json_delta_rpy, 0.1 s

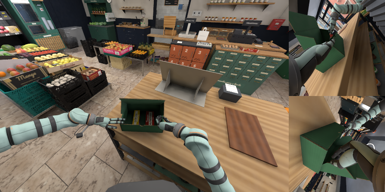R 428 -122 968, 92 -4 -39, 4 100 0, 3, tips 13 29 104, 18 45 104, 3 45 103. L 433 162 888, 4 -40 -92, -9 91 -40, 27, tips 47 -87 63, 23 -123 78, 4 -131 83. Base. Camera 123 -4 1417, 74 -5 -67, -6 -100 1

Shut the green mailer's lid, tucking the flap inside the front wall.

{"right": {"position": {"x": -8.3, "y": -5.3, "z": 3.5}, "rotation": {"roll": 1.6, "pitch": 1.9, "yaw": 2.6}, "grip": 0.28, "thumb": {"thumb_x": -0.9, "thumb_y": -7.3, "thumb_z": 0.0}, "index": {"index_x": -0.2, "index_y": 6.8, "index_z": -0.1}, "middle": {"middle_x": 0.0, "middle_y": 6.9, "middle_z": -0.1}}, "left": {"grip": 0.31}}
